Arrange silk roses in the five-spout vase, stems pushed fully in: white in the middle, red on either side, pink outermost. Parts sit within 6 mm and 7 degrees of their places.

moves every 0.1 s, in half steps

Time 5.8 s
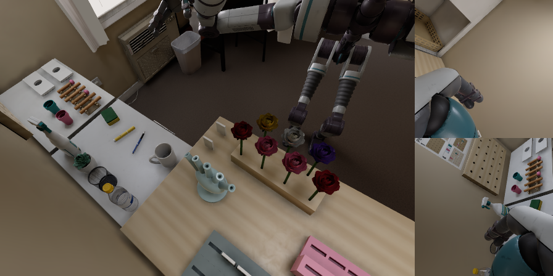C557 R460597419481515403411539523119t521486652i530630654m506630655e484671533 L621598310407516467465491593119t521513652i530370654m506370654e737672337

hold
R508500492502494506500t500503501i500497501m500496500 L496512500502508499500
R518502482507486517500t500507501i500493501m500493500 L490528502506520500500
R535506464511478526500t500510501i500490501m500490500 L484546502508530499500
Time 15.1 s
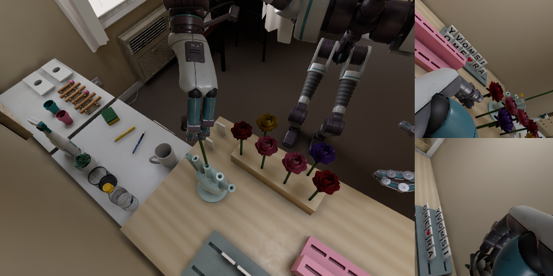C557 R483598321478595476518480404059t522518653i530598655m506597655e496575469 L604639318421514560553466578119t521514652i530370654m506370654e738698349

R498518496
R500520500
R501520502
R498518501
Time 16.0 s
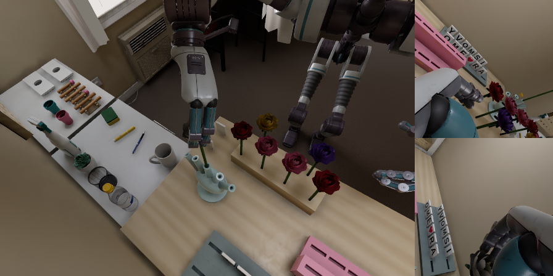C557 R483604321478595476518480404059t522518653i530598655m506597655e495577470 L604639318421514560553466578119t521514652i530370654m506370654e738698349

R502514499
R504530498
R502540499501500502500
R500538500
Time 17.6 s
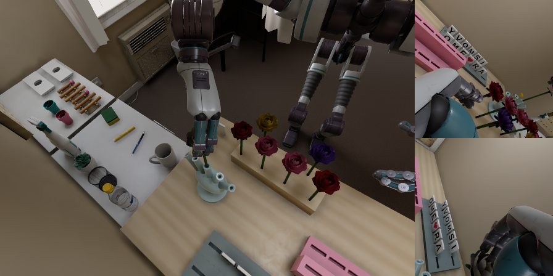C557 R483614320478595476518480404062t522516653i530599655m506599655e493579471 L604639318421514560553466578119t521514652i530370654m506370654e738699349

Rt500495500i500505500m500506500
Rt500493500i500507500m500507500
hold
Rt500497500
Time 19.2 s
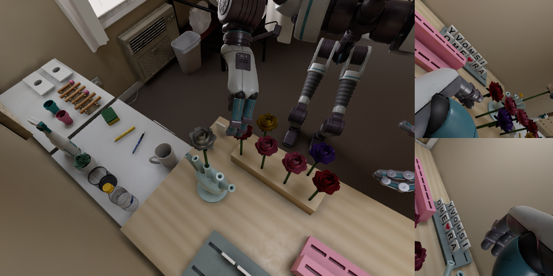C557 R506619338475594478506478403076t521509653i530606655m506606655e499569489 L605639318421514560553466578119t521514652i530370654m506370654e738699349

R531576554506508500500e508490534
R522564532504506498500
R513542516
R507518506
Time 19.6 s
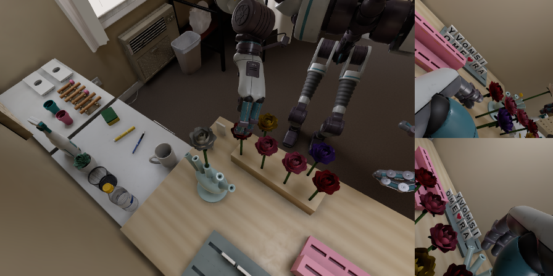C557 R511632347474595480501480402076t521509653i530606655m506606655e499568494 L604639318421514560553466578119t521514652i530370654m506370654e738698349

hold
hold
R499520498502500499500
R499540498
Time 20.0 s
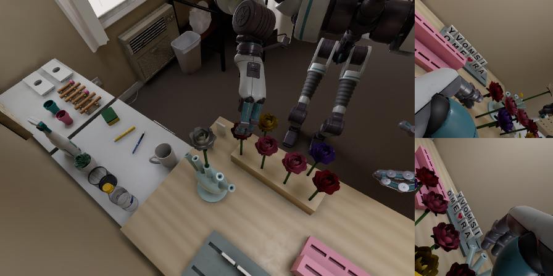C557 R511634347474595481501480402076t521509653i530606655m506606655e499568493 L604639318421514560553466578119t521514652i530370654m506370654e738698349

R499552498503500501500
R500552500
R500546500
R500538500t500502500m500498500
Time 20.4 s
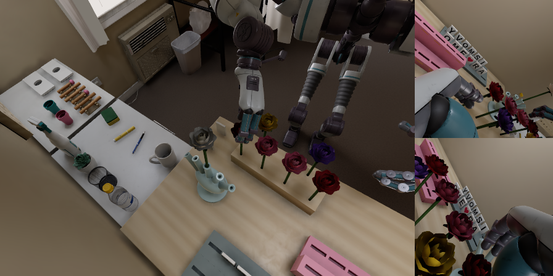C557 R511644347474595482501482402076t521509653i530606655m506606655e498569491 L604639318421514560553466578119t521514652i530370654m506370654e738698349

R500522500t500506500i500496500m500495500
Rm500495500
R500500500t500505500m500495500
Rt500504500i500496500m500495500
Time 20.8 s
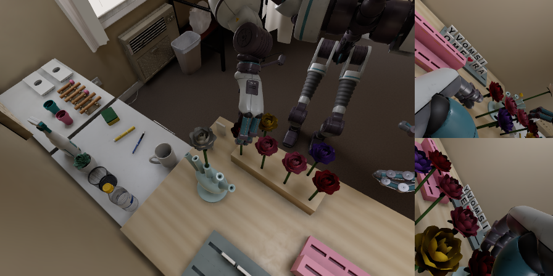C557 R511647347474595482501482402067t522515653i530603655m506601655e497570490 L604639318421514560553466578119t521514652i530370654m506370654e738698349

Rt500504500i500496500m500495500
Ri500496500m500495500
Rt500504500i500495500m500494500
Rt500499500i500500499m500494500
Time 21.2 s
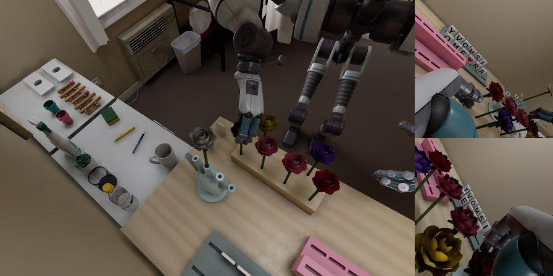C557 R511647347474595482501482402059t522517653i530599655m506595655e497570490 L604639318421514560553466578119t521514652i530370654m506370654e738698349

Rt500501500i500499500m500499500
Rt500505499i500498499m500500499
Rt500510499i500495500m500499499
R500496500t500510499i500494499m500497499
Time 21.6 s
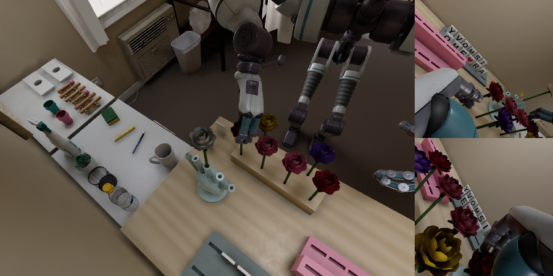C557 R511647347474595482501482402058t522518653i530599654m506595655e497570490 L604639318421514560553466578119t521514652i530370654m506370654e738698349

R500474500
R500448500t500509499i500493499m500495499
R503430501t500510499
R503424501
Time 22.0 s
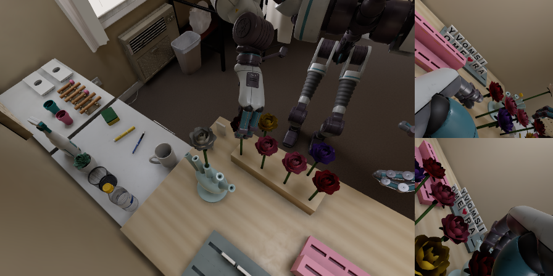C557 R511638347474595482501482402057t522518653i530598654m505594654e499568492 L604639318421514560553466578119t521514652i530370654m506370654e738698349

R502428499
R499438498
R497464499
R498486501
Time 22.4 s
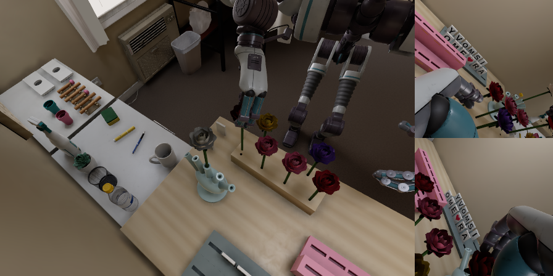C557 R511626346474595482501481402057t522518653i530598654m505594654e501565494 L604639318421514560553466578119t521514652i530370654m506370654e738698349

hold
hold
R482480499499500498500
R461458501498500494500
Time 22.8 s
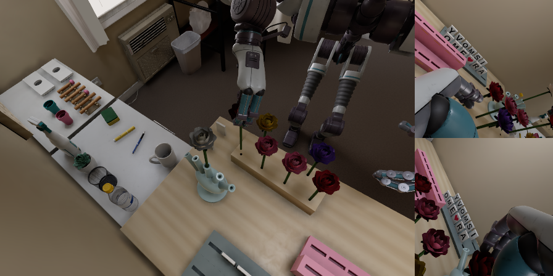C557 R509623346474595482501481402057t522518653i530598654m505594654e501566494 L605639318421514560553466578119t521514652i530370654m506370654e738698349

R431442505494502492500
R410438507493504488500
R394438505491506484500
R387446500491508484500
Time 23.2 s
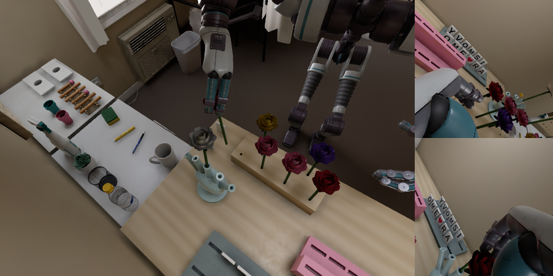C557 R491611347483596477496476403057t522518653i530598654m505594654e495573499 L604639318421514560553466578119t521514652i530370654m506370654e738698349

R382454493489510485500
R382462488488512486500
R391470483488512486500
R405482479488512486500
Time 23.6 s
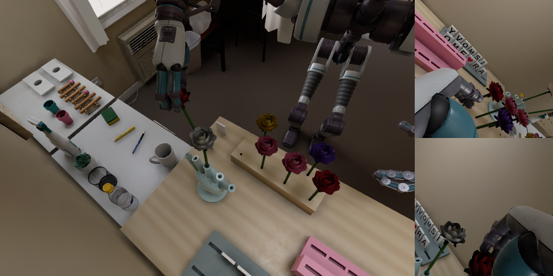C557 R468603344492595471485470406057t522518653i530598654m505594654e491580496 L604639318421514560553466578119t521514652i530370654m506370654e738698349

R428490478488512488500
R448496480492512490500
R476496488
R494498496
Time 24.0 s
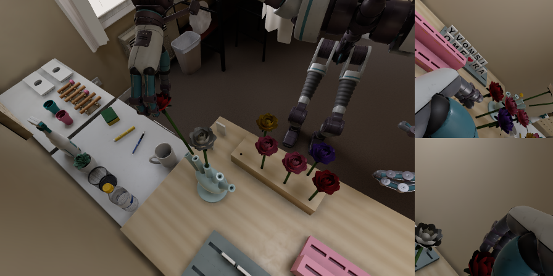C557 R459602341496594467477467408057t521518653i530598654m505594654e489582492 L604639318421514560553466578119t521514652i530370654m506370654e738698349

hold
R500500500498500501500
hold
hold
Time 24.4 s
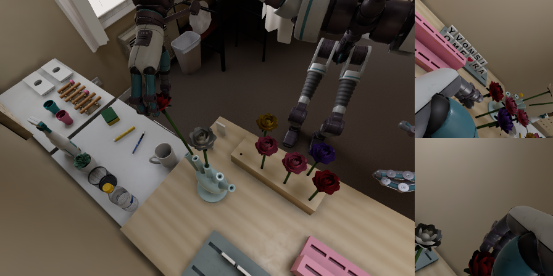C557 R459602341495594466478466409057t521518653i530598654m505594654e489582492 L604639318421514560553466578119t521514652i530370654m506370654e738698349

R503508497
R507514495
R507518495
R505516496
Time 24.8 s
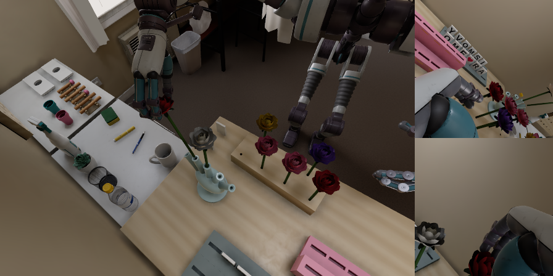C557 R460605340495594466478466409057t521518653i530598654m505594654e489583492 L604639318421514560553466578119t521514652i530370654m506370654e738698349

R503516497
R503516497
R505516496
R505514496
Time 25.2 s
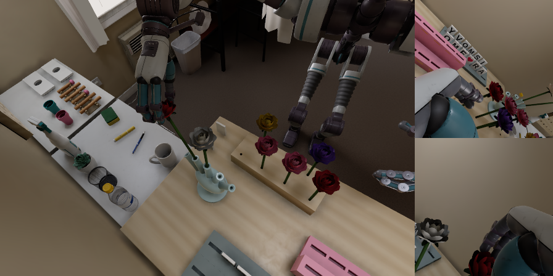C557 R461608339495594466478466409057t521518653i530598654m505594654e489583492 L604639318421514560553466578119t521514652i530370654m506370654e738698349

R503510497
hold
hold
hold
R504514498
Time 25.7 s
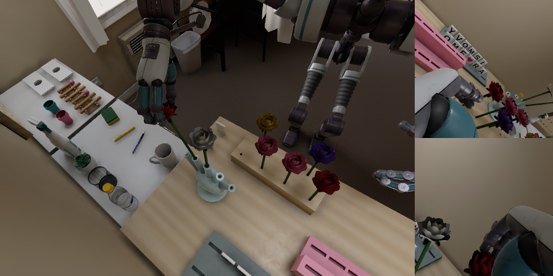C557 R461609339495594466478466409057t521518653i530598654m505594654e489583492 L604639318421514560553466578119t521514652i530370654m506370654e738698349

R509528496
R510536494
R511534491
R510530492
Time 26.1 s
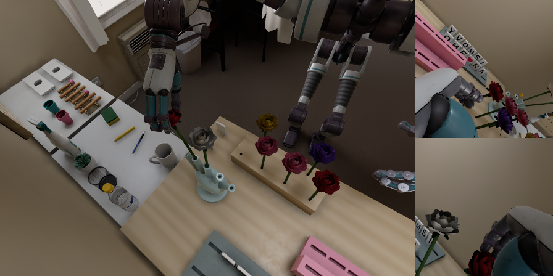C557 R463616337495594466478466409057t521518653i530598654m505594654e488584492 L604639318421514560553466578119t521514652i530370654m506370654e738698349

R507522495
R504510498
hold
R500502500
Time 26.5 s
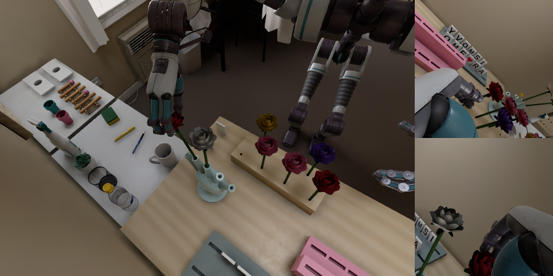C557 R464618337495594466478466409057t521518653i530598654m505594654e488585492 L604639318421514560553466578119t521514652i530370654m506370654e738698349

hold
Rt501507500i499495500m501497500
Rt500502500i500498500m500499500
Rt500499500i500501500m500501500
hold
Ri500501500m500501500
Rt500499500i500501500m500501500
Rt500497500i500503500m500503500
Rt500493500i500507500m500510500
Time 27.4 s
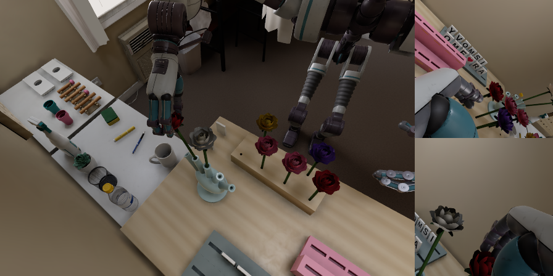C557 R464618337495594466478466409062t521516653i530600654m505596655e488585492 L604639318421514560553466578119t521514652i530370654m506370654e738698349

Rt500493500i500507500m500511500
Rt500496500i500504500m500507500
hold
hold
R498496501
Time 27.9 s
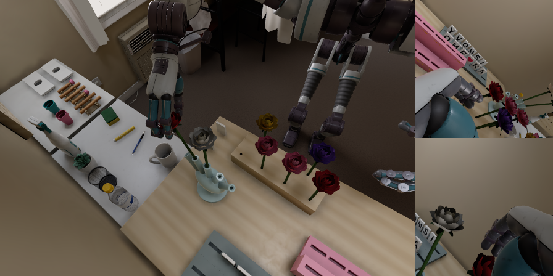C557 R464618337495594466478466409076t521510653i530606654m505606655e488585492 L604639318421514560553466578119t521514652i530370654m506370654e738698349

R493476505
R491454510501500502500
R503448503502494504500
R523454488503486507500
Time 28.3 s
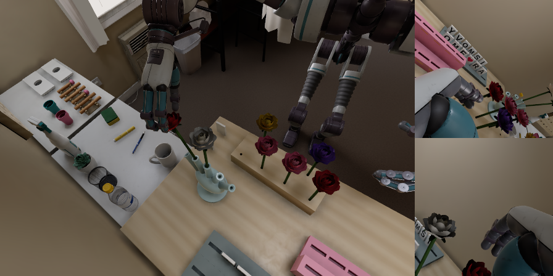C557 R463611338495594466479466408076t521510653i530606654m505606655e488584492 L604639318421514560553466578119t521514652i530370654m506370654e738698349

R556458463505478511500
R586458447506474515500
R609466435506474515500
R619476433504476516500
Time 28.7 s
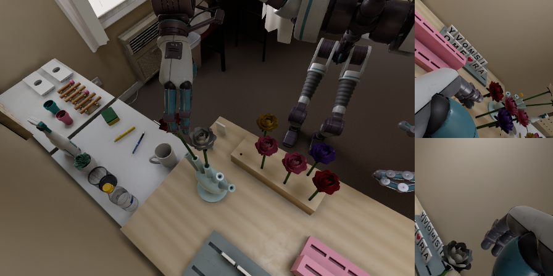C557 R478603328491595469498469405076t521510653i530606654m505606655e492578482 L604639318421514560553466578119t521514652i530370654m506370654e738698349

R623490436504476514500
R622500438505476511500
R621510441504478509500
R623518442503478507500
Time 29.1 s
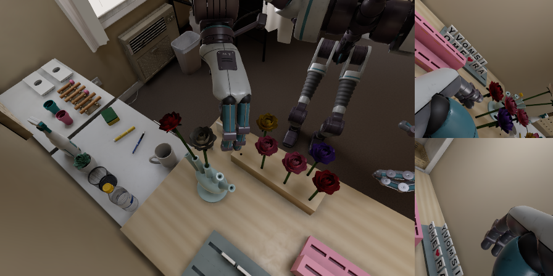C557 R504602316488595471517473405076t521510653i530606654m505606655e498572469 L604639318421514560553466578119t521514652i530370654m506370654e738698349

R623530446502478506500
R623538451500480506500e516504439
R620548454500480506500e503524436
R617554460502480504500e502530436
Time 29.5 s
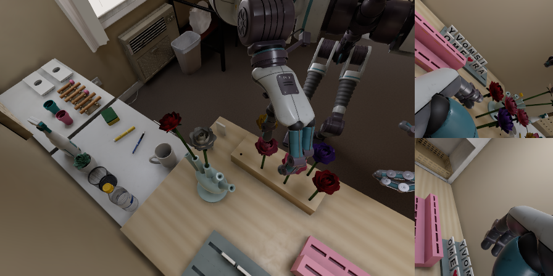C557 R529609305487595470532476408076t521510653i530606654m505606655e502573455 L605639318421514560553466578119t521514652i530370654m506370654e738698349

R613564466502478504500e500536437
R610570473502478504500e500536444
R602574485502478504500e499536451
R588572498502478504500e490544461
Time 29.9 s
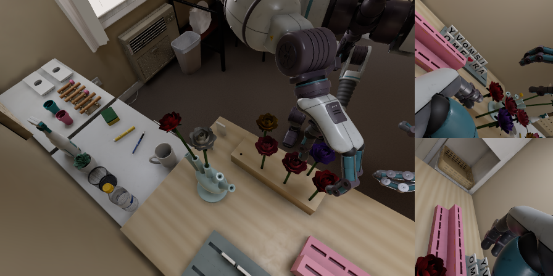C557 R552624300488595470546479414076t521510653i530606654m505606655e503579443 L604639318421514560553466578119t521514652i530370654m506370654e738698349

R564560512500480504500e484540478
R536544519502482504500
R516522517501490502500
hold
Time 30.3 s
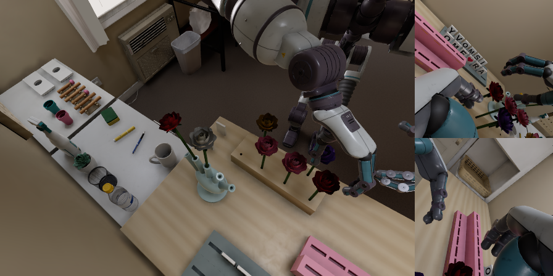C557 R562633303489595469557481420076t521510653i530606654m505606655e500585441 L604639318421514560553466578119t521514652i530370654m506370654e738698349

hold
hold
R500518500500498500500t500502500i499497500m500498500
R501536502498498501500t500504500m500499500
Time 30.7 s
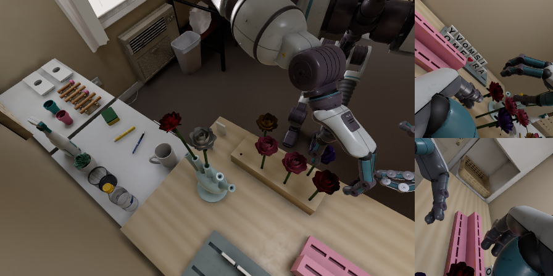C557 R562634303489594469557481420075t521510653i530606654m505606655e500585441 L604639318421514560553466578119t521514652i530370654m506370654e738698349

R501550502t501508500i500495500m501498500
R501550502t500501500i500499500m500499500
R501546502m500499500
R500536500t500501500i500498500m500498500
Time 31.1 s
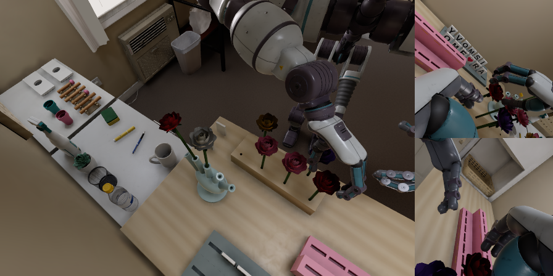C557 R562644303489594468558480421069t521514653i530603654m506604655e499588440 L604639318421514560553466578119t521514652i530370654m506370654e738698349

R500522500t500504500i500495500m500495500
Rt500505500i500495500m500495500
Rt500504500i500495500m500495500
Rt500499500i500501500m500495500
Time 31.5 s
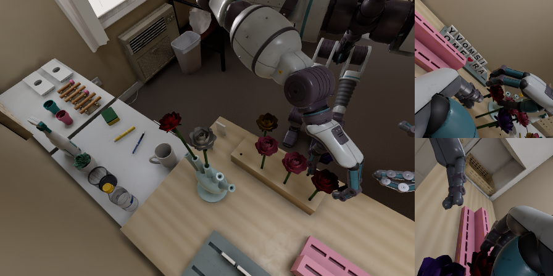C557 R562647303489594468558480421062t521517653i530599654m506599655e498588440 L604639318421514560553466578119t521514652i530370654m506370654e738698349

Ri500501500m500495500
Rm500495500
Rt500502500i500499500m500499500
Rt500506500i500497500
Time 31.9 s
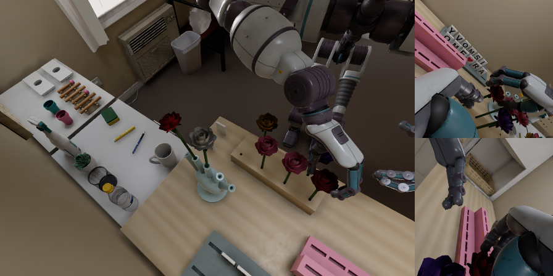C557 R562647303489594468558480421061t522515653i530599654m506595655e499588440 L604639318421514560553466578119t521514652i530370654m506370654e738698349

Rt500510499i500494500m500499499
R500496500t500510499m500497499
R500474500t500510499i500493499m500495499
R500446500m500494499
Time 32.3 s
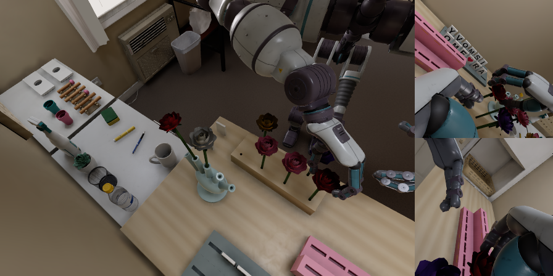C557 R562644303489594468558480421057t522519653i530598654m505596655e499588440 L604639318421514560553466578119t521514652i530370654m506370654e738698349

R500428500
R500424500
R500428500
R500440500
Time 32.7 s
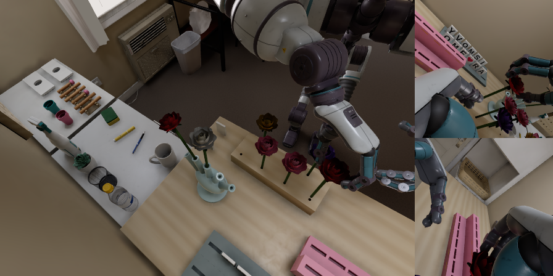C557 R562629303489594468558480421057t522519653i530598654m505595655e500584441 L604639318421514560553466578119t521514652i530370654m506370654e738698349

R500464500
hold
hold
hold
R498500501 L498500501
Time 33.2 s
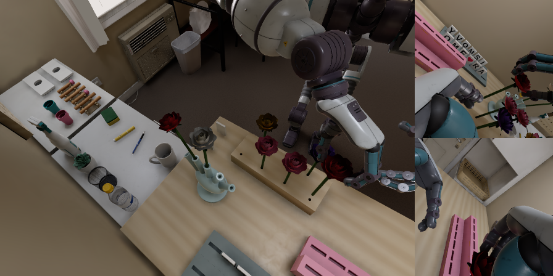C557 R562626303489594468558480421057t522518653i530598654m505595655e501583442 L604639318421514560553466578119t521514652i530370654m506370654e738698349

R493500505 L493500503500502500500 B501501502
R485500511500502500500 L486500508 B501502505
R478500516500504500500e485508521 L480500508500504500500 B502502508
R472500521500504500500e483506527 L473502513 B502503510
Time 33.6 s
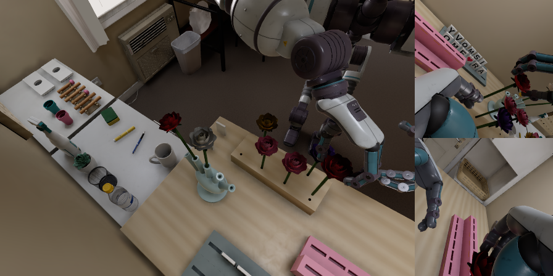C557 R562626303489594468558480421057t522518653i530598654m505595655e500583442 L604639318422514561554466577119t521514652i530370654m506370654e738699349

R465500525500504500500e481506532 L466502517500504500500 B503504512
R458500529500506500500 L461500521500506500500 B504505514
R453502533500508500500 L457500522500508500500 B505505516
R447502535500508500500 L450500525500508500500 B505506518
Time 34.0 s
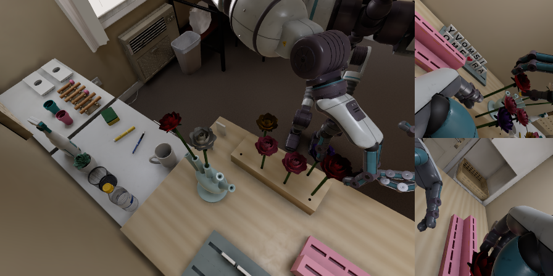C557 R562626303489594468557480421057t522518653i530598654m505595655e499584441 L604639318422514561554466577119t521514652i530370654m506370654e738699347

R443500541500508500500 L444500528500508500500 B505507519
R439498545502508499500 L441500531500508500500 B505507521
R438498548502508499500 L440500532500508500500 B506507522
R433500547500510500500 L436500533500508500500 B506508524
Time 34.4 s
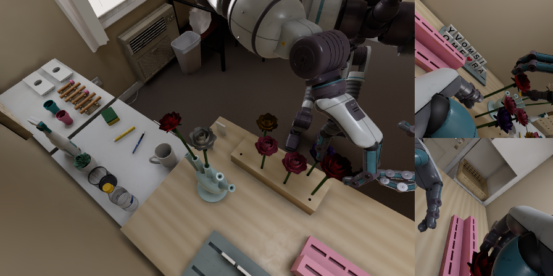C557 R562625303490594468557479421057t522518653i530598654m505595655e497586440 L604639318422514561554466577119t521514652i530370654m506370654e738700345

R429502549501510502500 L432502535500510500500 B506509524
R428502552503510501500e466526564 L432500535500510500500 B506509524
R431496553502510499500 L433500537500510500500 B507508524
R428500552500510500500 L433500537500508500500 B507508525
